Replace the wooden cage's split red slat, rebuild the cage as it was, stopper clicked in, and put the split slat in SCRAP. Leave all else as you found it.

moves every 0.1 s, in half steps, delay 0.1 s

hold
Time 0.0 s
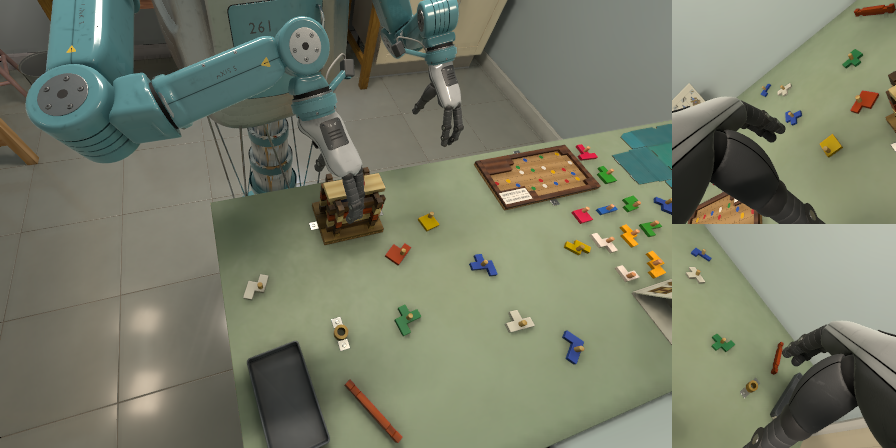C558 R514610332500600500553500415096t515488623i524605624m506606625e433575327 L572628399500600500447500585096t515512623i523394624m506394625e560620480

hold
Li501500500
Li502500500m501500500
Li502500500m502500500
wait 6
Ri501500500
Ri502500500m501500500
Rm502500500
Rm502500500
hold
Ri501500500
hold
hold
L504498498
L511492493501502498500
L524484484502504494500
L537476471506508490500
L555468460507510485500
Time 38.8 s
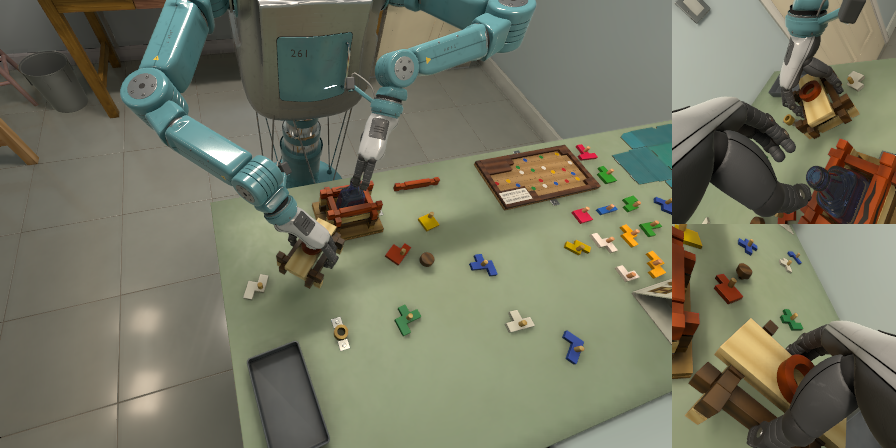C558 R504665327500600500590500456073t515504624i524592626m506592625e426612380 L530638365497600493519507598037t515479624i524427625m506427625e600581428

R497560495497496500500
R498536499
R500516500m500491499
hold
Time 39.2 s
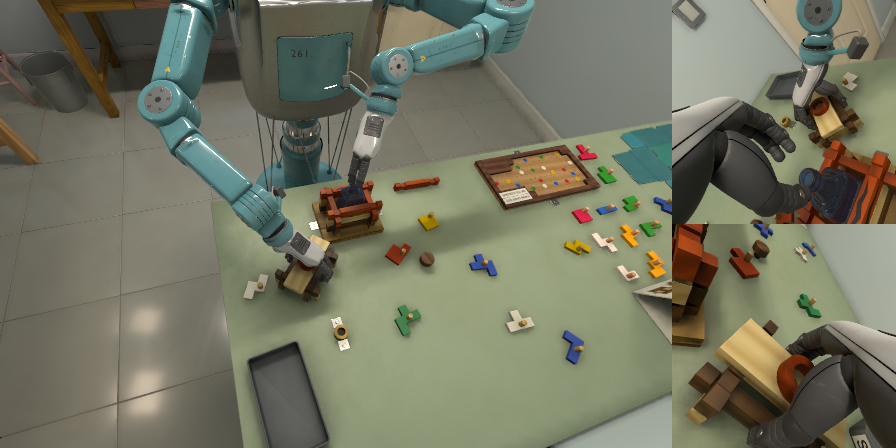C558 R503678325500600500592500460073t515504625i524592626m506592625e429619382 L529638366498600493521507598037t515479624i524427625m506427625e599581428

hold
hold
hold
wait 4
R500504500502498501500 L499506502e494496498
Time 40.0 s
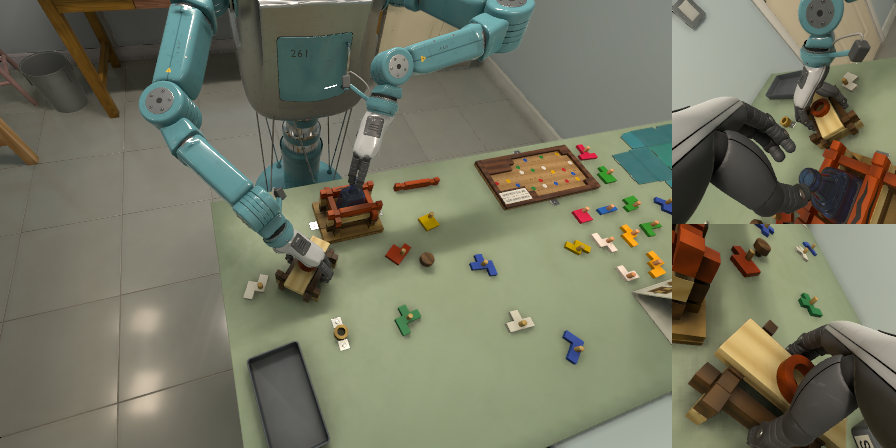C558 R503679325500600499592500460073t515504625i524592626m506592625e429619382 L529638366498600493520507598037t515479624i524427625m506427625e599581428

R503508500503498500500 L499514502
R506512500 L499524502
R504518501503498500500m500492500 L499532502
R503522500 L500534500
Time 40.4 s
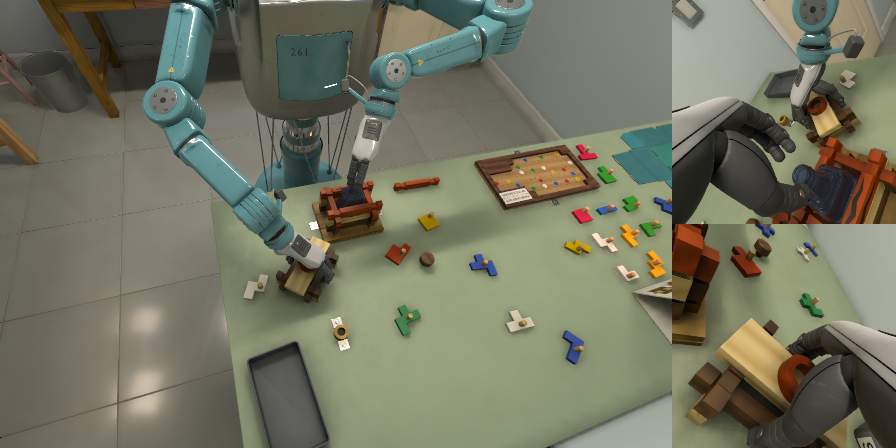C558 R504680325501600501592500461073t515503624i524592626m506591625e431619382 L528642367498600493520507598037t515479624i524427625m506427625e599581427

R502520501t501513500i499495500m500494500 L501528498t500498500i500502500m500502500
Rt500504500i500498500m500498500 L500520500t500496500i500505500m500505500
R499510502t500499500i500501500m500501500 L500510500
Rt500499500i500501500 L501506498t500497500i500505500m500505500
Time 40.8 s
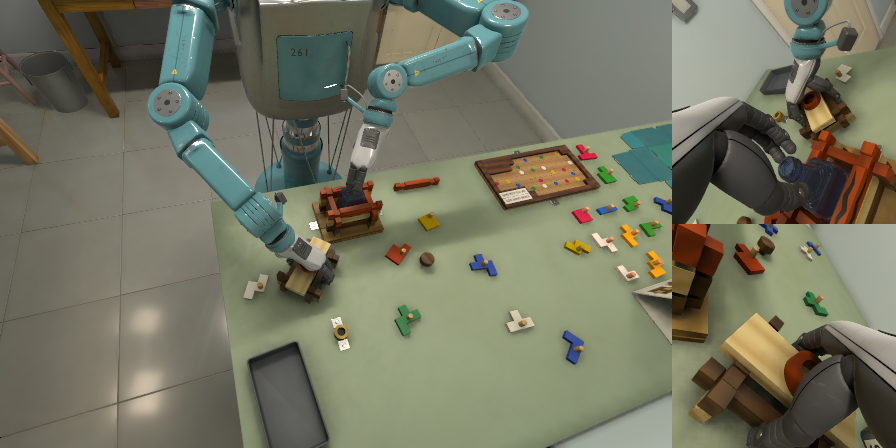C558 R504682325500600501592500461074t515502624i524592625m506592625e433620382 L528647367498600493521507598031t515477624i524431625m506430625e599585427

Rt500498500i500502500m500502500 Lt500497500i500505500m500505500
R500500500t500498500i500502500m500502500 L500500500i500505500m500505500
R500498500t500494500i500506500m500506500 Lt500497500i500505500m500505500
R500492500t500490499i500510499m500510500 Lt500497500i500505500m500505500
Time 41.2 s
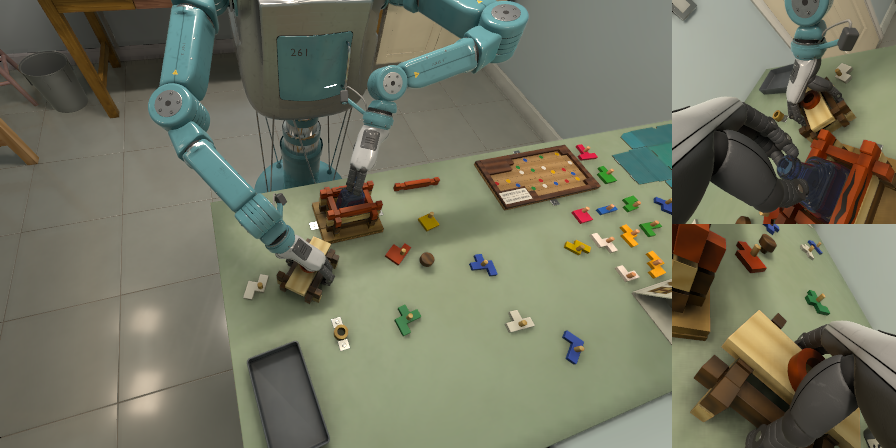C558 R504683325500600502592500461080t515500624i524595625m506594625e433620382 L529647367498600493520507598022t515474624i524437625m506436625e599586427

R500484500i500507500 Lt500497500i500505500m500505500
R500472500 Lt500501500i500505500m500505500
R500460500t500506501i500494501m500496500 Lt500498499i500502499m500501499
R502444501t500513501i500488500m500490500 Lt500491498i499503498m500502498
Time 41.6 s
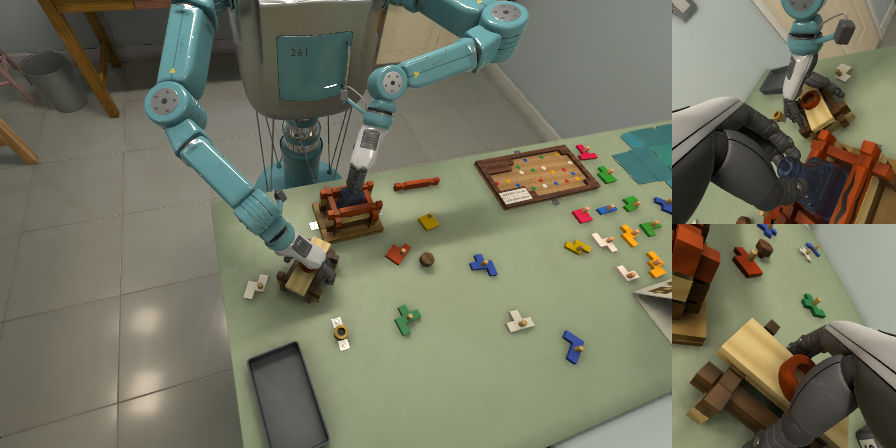C558 R504679325500600501592500462096t515491623i524603625m506604625e432619382 L529647367498600493521507598017t515474624i524441626m506441626e599586427

R500432503t500515501i500489500m500488500e479466488 Lt501484496i499505498m500504497
R502424504t500512500i500490499m500488500 Lt501484496i498506498m500506497
R502420507t500511500i500489500m500488500 L500498500i498507498m499507497
R504418511t500513500i500488500m500488500 L500492500i498508497
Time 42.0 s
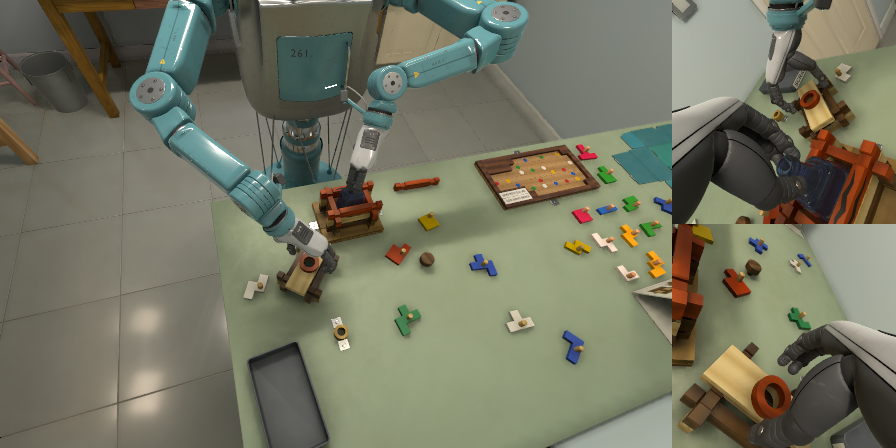C558 R504665326500600501592500461066t515507625i524588625m506589625e428613380 L529647367498600493520507598015t515470624i524440625m507441625e599586427

R504418514t500512500i500488500m500488500 L500484500
R506420515t500510500i500488500m500488500 L500468500
R507420519t500509500i500489500m500488500 L500452500e497464503
R509420523t501501500i500499500m500499500 L500432500
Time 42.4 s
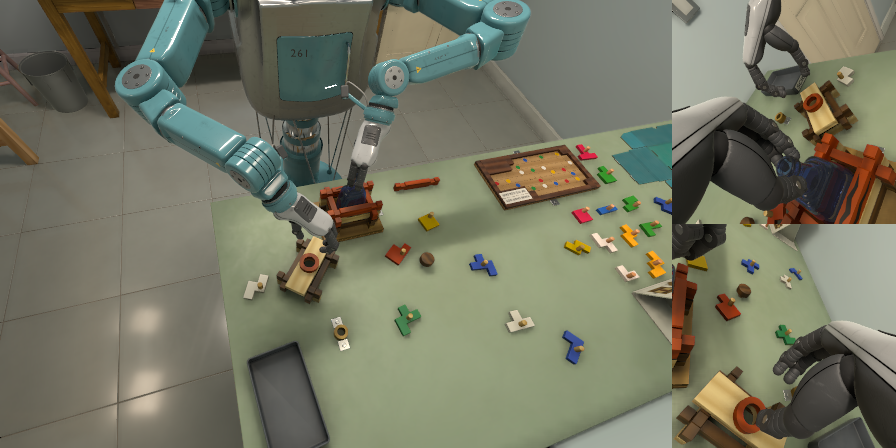C558 R505648329500600501592500461037t515521625i524573625m506574625e425606378 L529643367498600493520507598015t515471624i523441625m506441625e599584427

R508422528500498500500t501507498i499496499m500497499 L499420502
R510426532500494500500t500503500i500497500m500497500e497462495 L500418500501500498500
R511428536500490500500t500503500i500497500m500497500e500462494 L500422500
R515432541500486500500t500507498i500496499m500496499e504466495 L500434500
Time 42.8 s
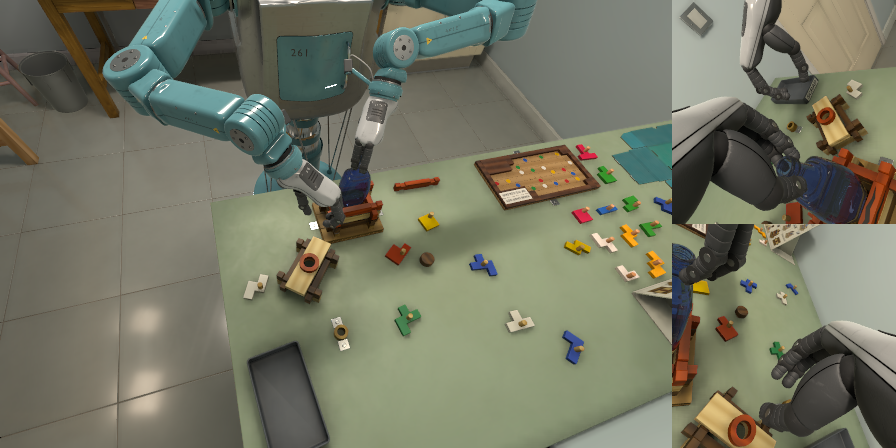C558 R507631335500600501593500464027t515526624i524568625m506569625e424599377 L529628367499600493521507598015t515471624i523441625m506441625e599575429

R517438545501480498500t500501500i500499500m500499500 L500446500
R518450547500474500500t500505499i500497499m500497499 L506458502500504500500
R517464545500472500500t500496501i500501501m500500501 L513464506500508500500
R515478544502472501500t500497501 L525468514500516500500
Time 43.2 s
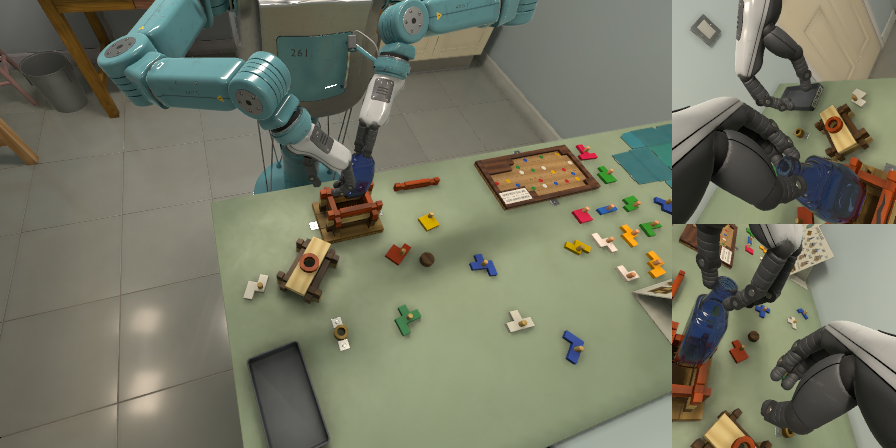C558 R511620344500600501598500479021t515530623i524565625m506566624e425593376 L529617367499600493522507597015t515471624i523441625m506441625e599569430

R515488541500472500500 L537468521500522500500
R513500540500472500500 L549474526500530500500e551504551
R515512539500472500500 L556484529500536500500e553514555
R513524537500472500500 L561496533500538500500e554522557
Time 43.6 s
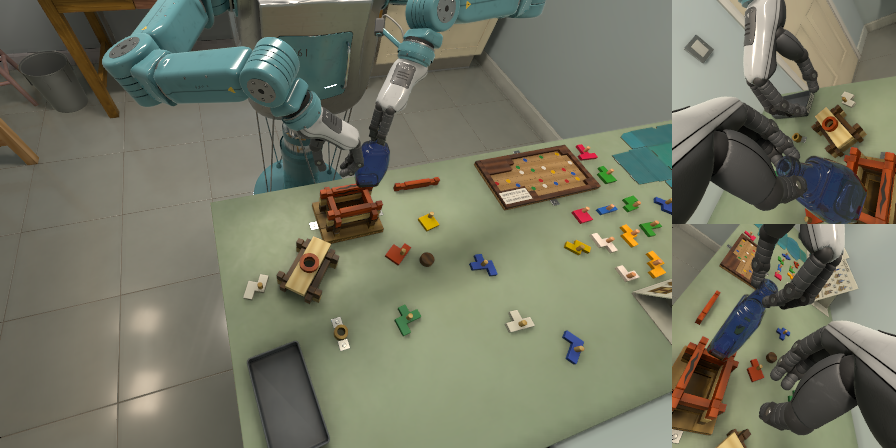C558 R513618352500600500600500499025t515526624i524567626m506567625e427593376 L538611372498600494539507592015t515471624i523441625m506441625e607569438

R513536534500472500500 L562508532500538500500e550530558
R510548532500472500500 L561520530500538500500
R509562529500474500500 L555532528500536500500
R508574525500478500500 L549546526501532498500
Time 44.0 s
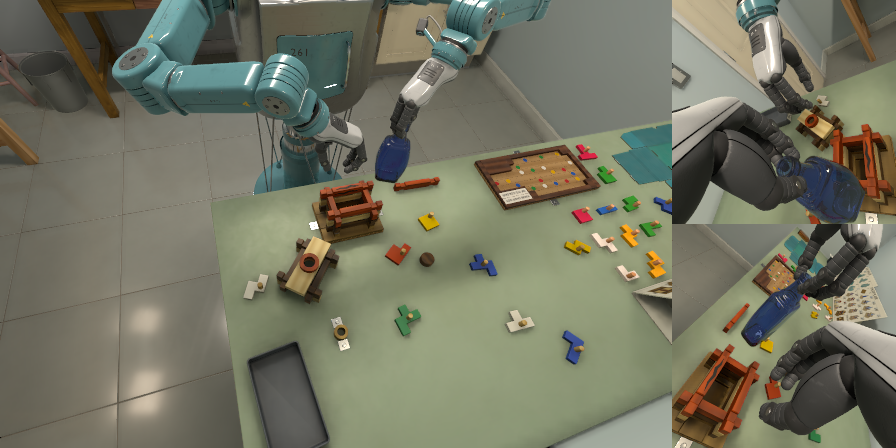C558 R516626360500600500598500519025t515526624i524567626m506567625e429597376 L550614378496600494562507578015t515471624i523441625m506441625e617575449

R507578519500484500500 L542554522501528498500
R504578514500488500500 L536564520500522500500
R501572508500492500500 L528572516500518500500
R502560504e496524505 L522578511501514498500
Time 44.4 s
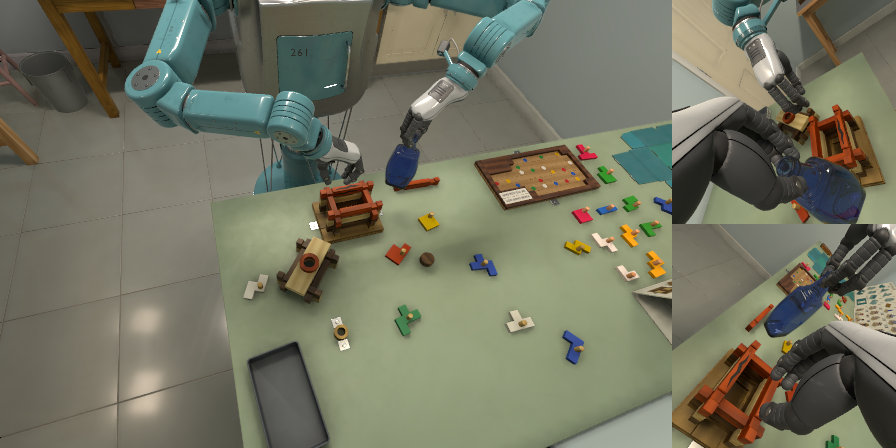C558 R517642363500600500595500530025t515526624i524567626m506567625e430606378 L558626383495600495575507565015t515471624i523441625m506441625e622584457

R502546501500498500500 L515576507501510498500e503528505
R500532500 L509566505e502522504
R499522502 L505552504500502500500e502518504
L503536503e500514500
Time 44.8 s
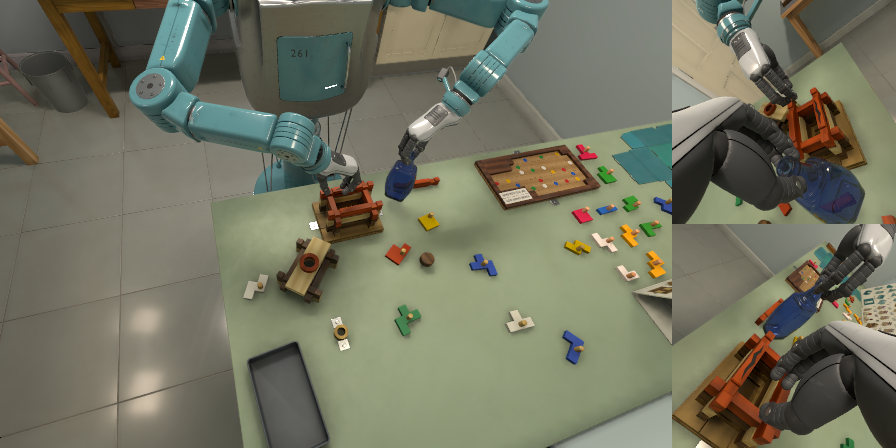C558 R517651364500600500595500531025t515526624i524567626m506567625e430610379 L561641384495600496579506560015t515471624i523441625m506441625e623590459

R498504499 L500522500e500508500
Le500502500
L500502500
hold
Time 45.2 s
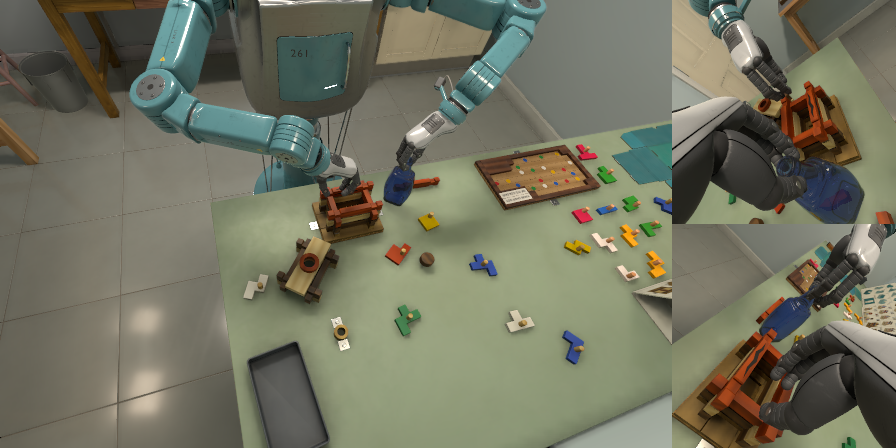C558 R517652364500600500595500531025t515526624i524567626m506567625e429611379 L561645384495600496580507560015t515471624i523441625m506441625e623592459

L500498500
Lt501485496i499507498m500506498
R500500500500502500500 L499502502499502502500
R502500501500504500500 L499512502
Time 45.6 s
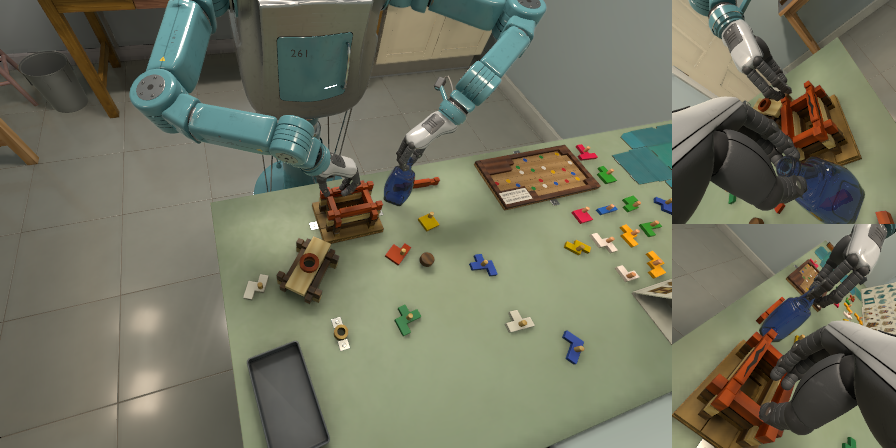C558 R517652364500600500595500531025t515526624i524567626m506567625e429611379 L561646384495600496580507560015t515470624i523440625m506441625e623592459

R503500503500510500500 L500516503499502502500
R502500504500516500500 L500516503
R503500505500520500500 L500512500500502500500t500493498i499504499m500503499
R505500507500524500500 Lt500501500i500501500m500501500
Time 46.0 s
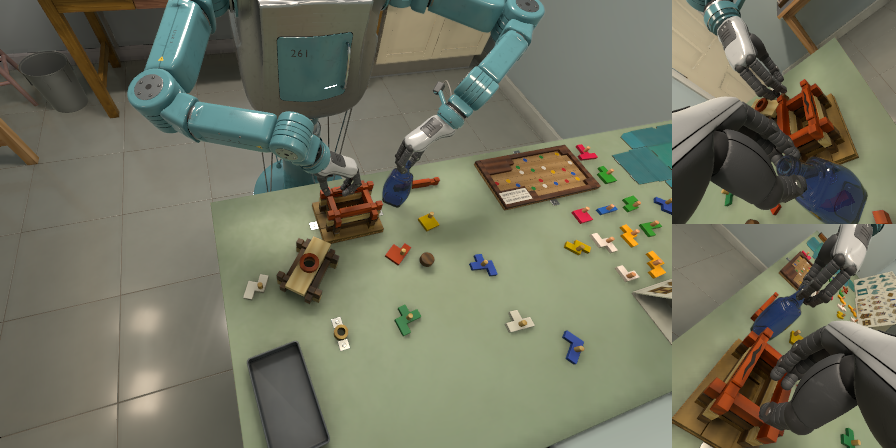C558 R518652364500600500597500523025t515526624i524567626m506567625e428611379 L561649385494600495580508559015t515470624i524440625m506440625e623594459

R505502507500526500500 L500502500i500499500m500499500
R505502507500526500500 Lt500501500i500498500m500498500
R505500507501528498500 Lt500501500i500497500m500497500
R506500508500528500500 Lt500502500i500497500m500497500
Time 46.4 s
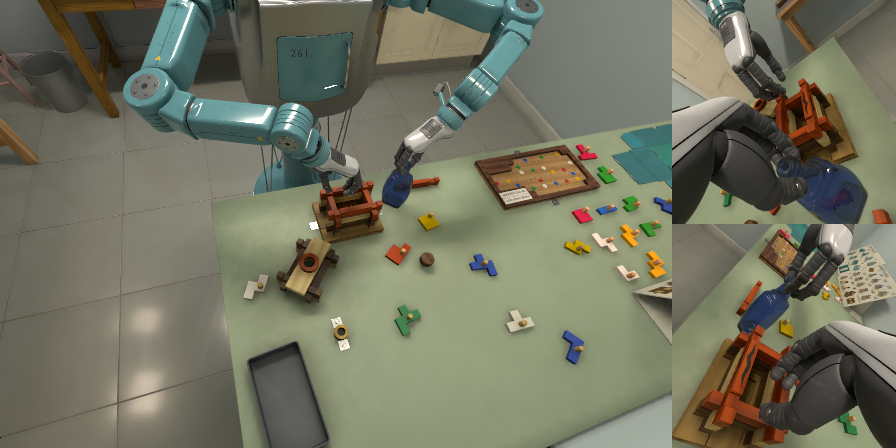C558 R519652365500600500600500504025t515526624i524567626m506567625e426611379 L561649385494600495581508559019t515472624i524438626m506439626e623594459

R506500508500526500500 L499494502t500509500i500490500m500490500
R505500507500526500500 L499484502m500490500
R505502507500528500500 L500470500t500505500
R505502507500528500500 L502454501500498500500t500501500
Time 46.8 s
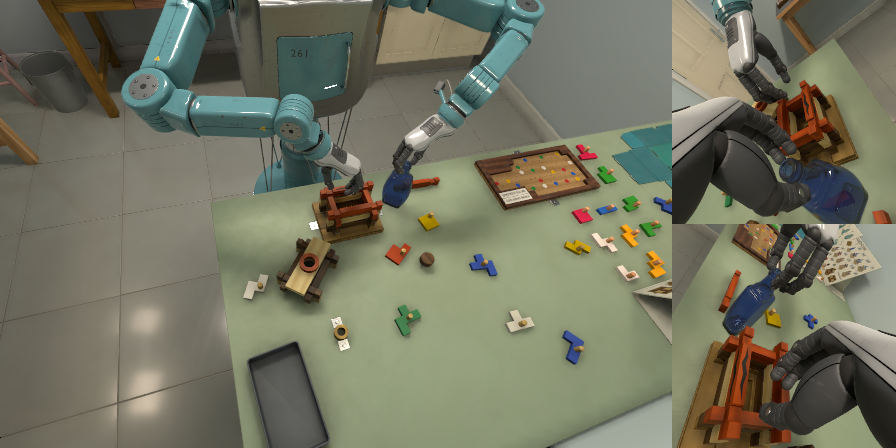C558 R520652367500600500599500485025t515526624i524567626m506567625e425611380 L561647385494600496581508559036t515480624i524429626m506429626e623594459

R505500507500526500500 L506448502500492500500t500497500i500502499m501501499
R505500507500526500500 L510454506500482500500t501492499i500505499m500504499
R505502507500528500500 L515468510501472498500t500497500i500503500m500503500
R506502508500528500500 L518482516503466500500i500499500m500500501e510480532
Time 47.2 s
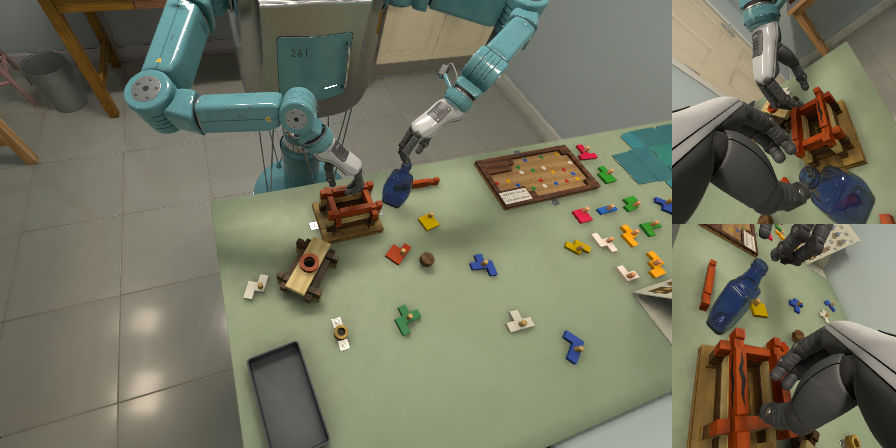C558 R521653368500600500594500466025t515526624i524567626m506567625e426612380 L563638386495600495575507565030t516476624i524431625m506430625e624590461

R506502508500526500500 L520494517503464500500t500495499i500502499m500502499
R505502507500526500500 L521502515503462500500t500500501i500502500m500502500
R505502507500528500500 L521510515503462500500t500499500i500500501
R506500505500528500500e518502497 L521514515503462500500t500495499i500502500m500504499
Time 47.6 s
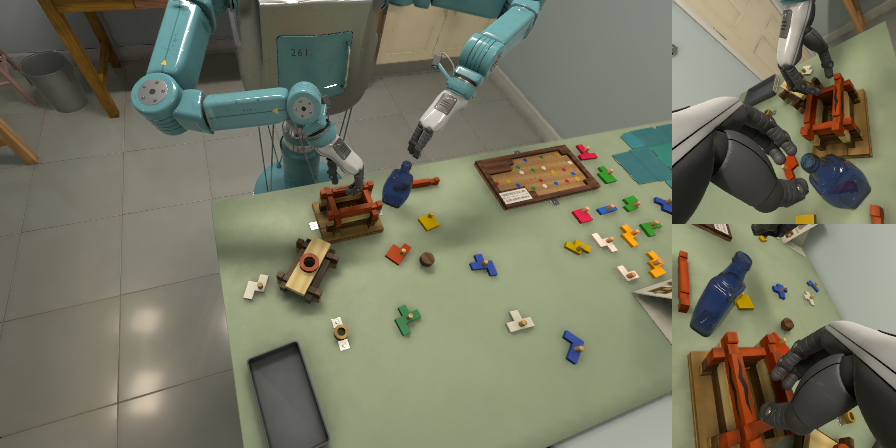C558 R522653370500600500585500448025t515526624i524567626m506567625e428614380 L567637389496600496556506583027t515474624i524433625m506432625e626588468

R506502505500526500500e518500497 L521518515503462500500t500499500i500501500m500501500
R505502507500526500500 L521522515503462500500t500494499i500503499m500502499
R506502508500526500500 L521526515503462500500t500502501i500499500m500499501
R505502507499528502500 L521530515503462500500
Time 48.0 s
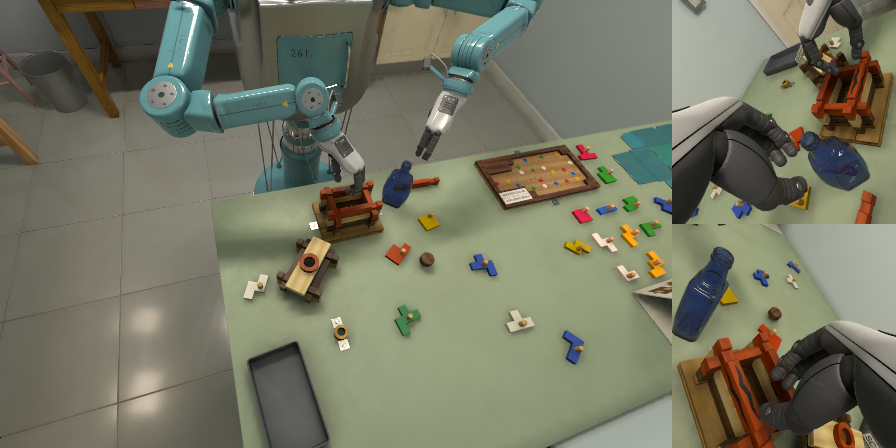C558 R523653371500600501573500432025t515526624i524567626m506567625e432615380 L572641392497600497531504595021t515470623i524434625m506434625e627589472

R505502507499528502500 L521534515503462500500
R505502507500528500500 L518538516503462500500
R506504508500526500500 L520544514501462498500t500501500
R505504507500526500500 L521552515501462498500e498514496
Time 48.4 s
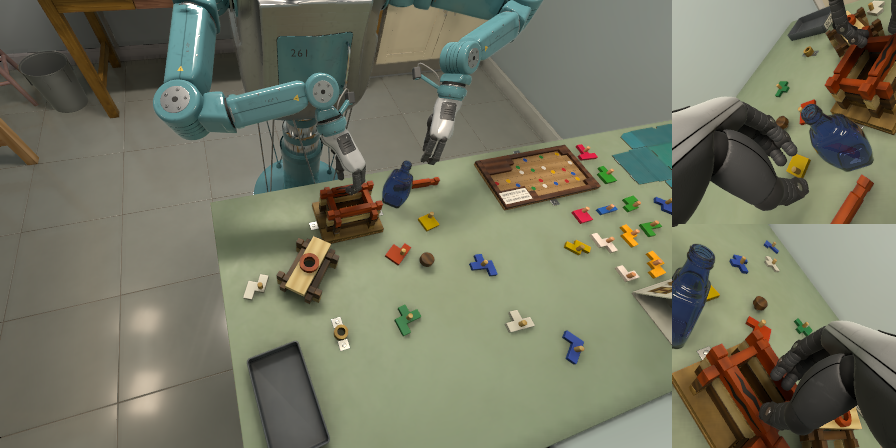C558 R524654372500600500558500419025t515526624i524567626m506567625e437617380 L576648395498600498504502600025t515473624i524433625m506433625e627592475

R505504507500526500500 L521564515503464500500
R505504507500528500500 L520578514503466500500
R505504507500526500500 L515584513503470500500
R506506505500522500500 L509580508501480498500
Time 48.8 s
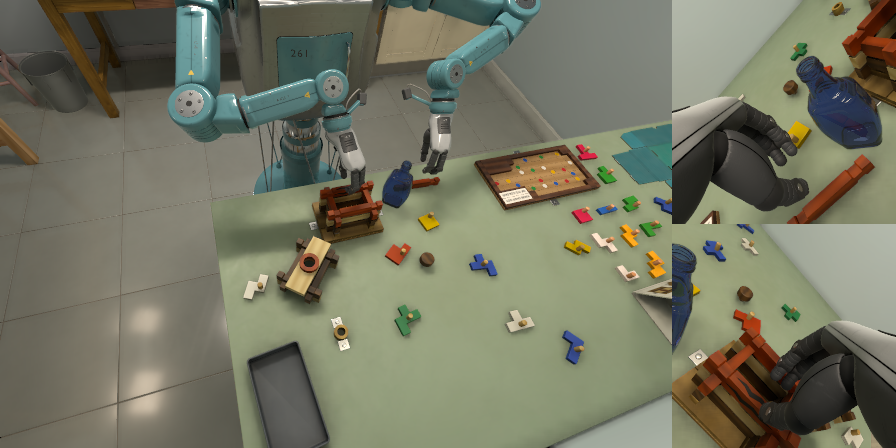C558 R525655374500600500541500409025t515526624i524567626m506567625e443619381 L580662398499600499479500598026t515473624i524433625m506433625e627596473

R505506504499518502500 L505566504500488500500
R500506503499512502500 L502546501
R500504503500506500500 L502526501500498500500
hold
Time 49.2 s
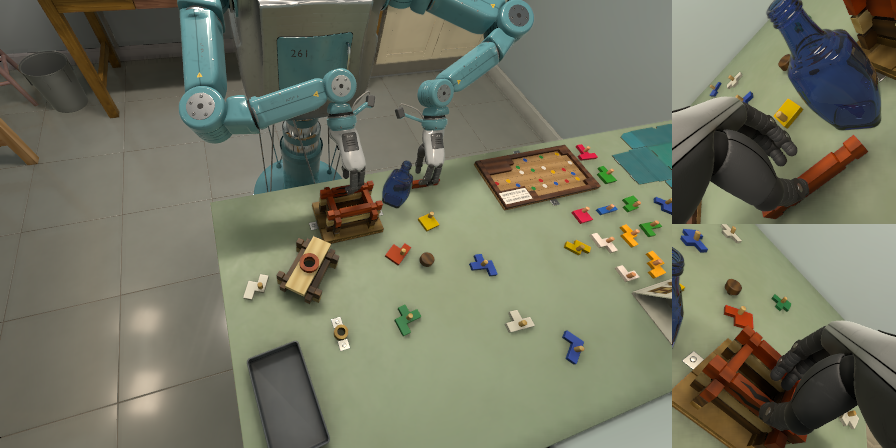C558 R526656375500600500531500405025t515526624i524567626m506567625e447620382 L581674399499600500471500596026t515474624i524433625m506433625e626603471

hold
hold
R501510498 L500504500500502500500
R501520498e499502502 L500512500
R500530500 L502520501500504500500
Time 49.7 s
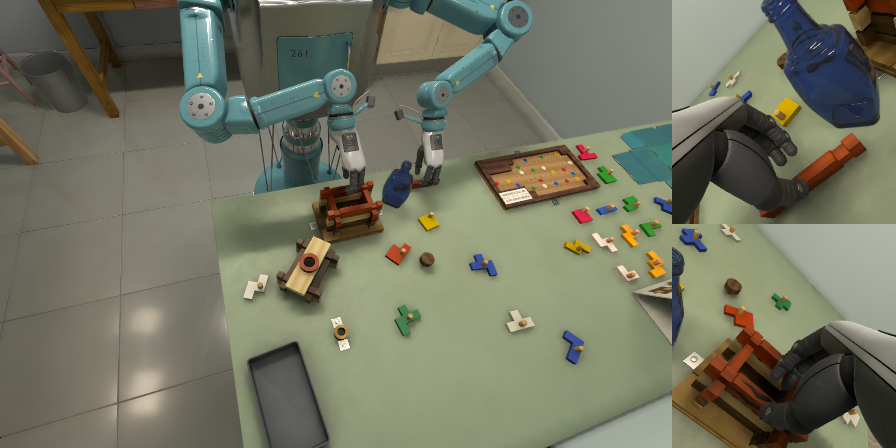C558 R526656375500600500531500405025t515526624i524567626m506567625e447621383 L581675399499600500472500596026t515474624i524433625m506433625e625603471

R498532499499500502500t500503500i500496500m500497500 L502526501498504499500
R498530499t500506500i500494500m500495500 L502526501
R500520500i500494500m500495500 L500524500t500497500i500501500m500503500
Rt500505500i500494500m500494500 L500518497t500495500i500504500m500505500e498502490
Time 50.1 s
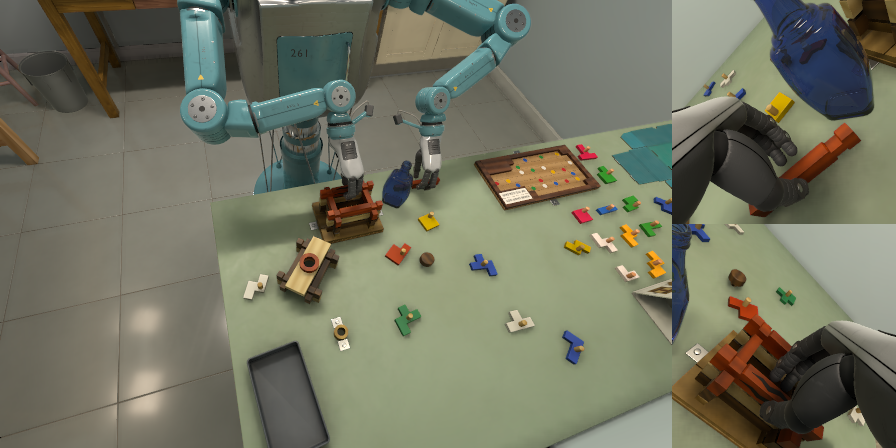C558 R526663374499600500531500405020t515529625i524564626m506565626e447623384 L581680400500600499474501596026t515474624i524433625m506433625e625605471

Rt500505500i500494500m500494500 L498512499m500505500
R500500500t500505500i500494500m500494500 L500506500t500496500i500504500m500505500
Rt500501499i500498499m500499499 Lt500496500i500504500m500505500
Rt500507497i499496498m500497498 Lt500496500i500504500m500505500
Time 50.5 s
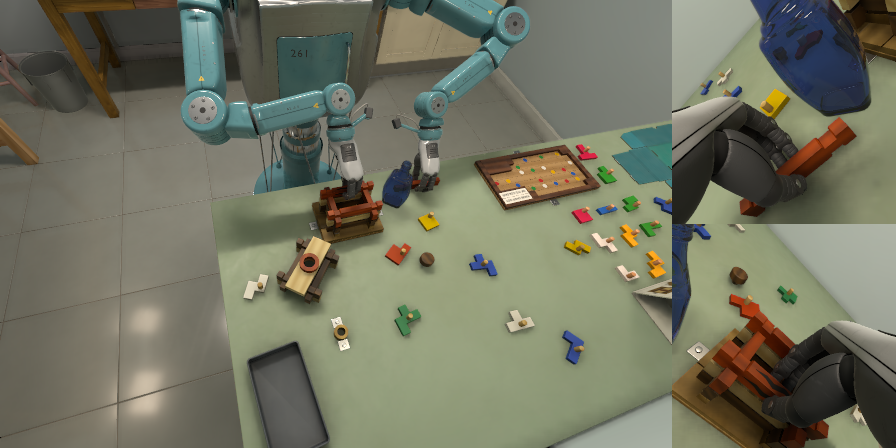C558 R526664374499600500531500405011t515533625i524558626m506559626e447624384 L581683399500600499474501596016t515469624i524436625m506438626e625606469

Rt501514495i499494497m500495497 Lt500496500i500504500m500506500
Rt502517494i498492497m499493497 Lt500501500i500504500m500500499
Li500504500
Lt500495499i499500500m500504499
